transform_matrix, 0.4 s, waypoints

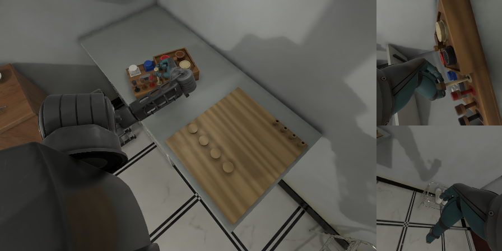R 367 -465 928, 0 0 -100, 100 0 0, 96, tips 15 -12 123, 21 106 124, 4 106 125, -13 107 122. L 222 668 889, -77 50 -40, -54 -84 0, 19, tips 15 -30 125, 25 -64 126, 6 -64 126, -10 -42 58. Base. Head 72 64. Camera 179 59 1502, 14 42 -90, 95 -31 0
right matrix: -0.001 1.000 0.000 0.367 1.000 0.001 0.000 -0.465 0.000 0.000 -1.000 0.928; gripper: 0.096; thumb: 0.015 -0.012 0.123; index: 0.021 0.106 0.124; middle: 0.004 0.106 0.125; ring: -0.013 0.107 0.122
left matrix: 0.339 -0.544 -0.767 0.222 -0.221 -0.839 0.497 0.668 -0.914 0.001 -0.405 0.889; gripper: 0.019; thumb: 0.015 -0.030 0.125; index: 0.025 -0.064 0.126; middle: 0.006 -0.064 0.126; ring: -0.010 -0.042 0.058
base: 0.000 0.000 0.000
head: 1.255 1.117

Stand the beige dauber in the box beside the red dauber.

left matrix: 0.339 -0.545 -0.767 0.222 -0.221 -0.839 0.498 0.669 -0.915 0.001 -0.404 0.887; gripper: 0.005; thumb: 0.016 -0.038 0.123; index: 0.023 -0.058 0.124; middle: 0.006 -0.061 0.125
head: 1.253 1.117
